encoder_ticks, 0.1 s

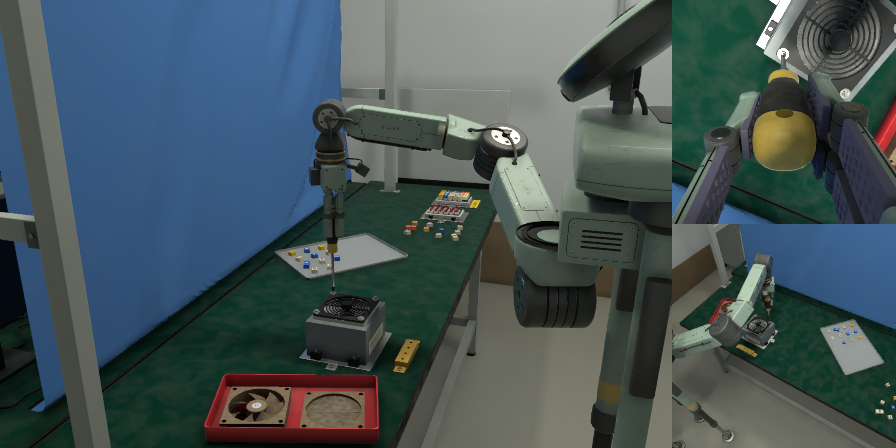R joints 73 118 -84 83 -63 98 162, 702 -241 269, 0 1 -100, -51 86 0, 30. Torso joints 605. Base. Camera 240 1002 712, 32 -89 -31, -94 -34 -2
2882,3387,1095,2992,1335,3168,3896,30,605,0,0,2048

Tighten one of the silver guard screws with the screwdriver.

2880,3391,1097,2989,1334,3174,3883,21,605,0,0,2048
